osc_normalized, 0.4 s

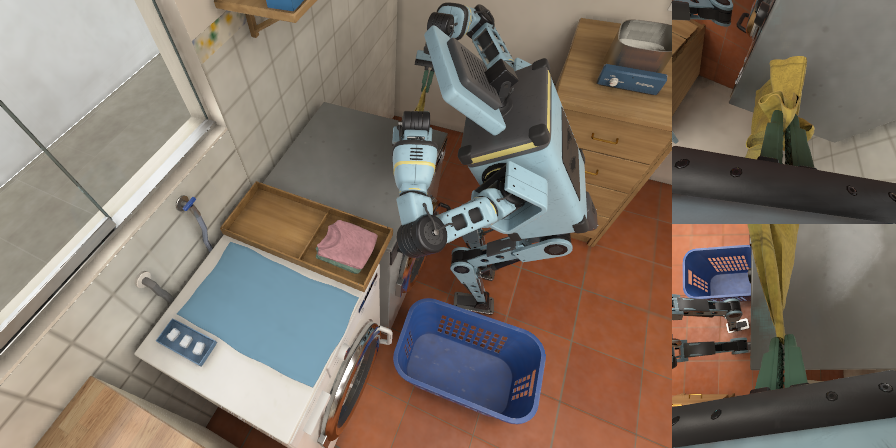R 374 -175 1080, 9 50 -86, 99 1 10, 4. L 375 123 1082, 13 -47 -87, 98 18 5, 5. Base. Camera 244 1070 2023, 24 -53 -82, -95 -28 -10

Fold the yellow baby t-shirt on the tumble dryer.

[0.094, -0.039, -0.201, -0.060, -0.018, -0.009, 1.00, 0.100, -0.037, -0.200, 0.065, -0.005, 0.009, 0.94, 0.000, 0.000, 0.000]
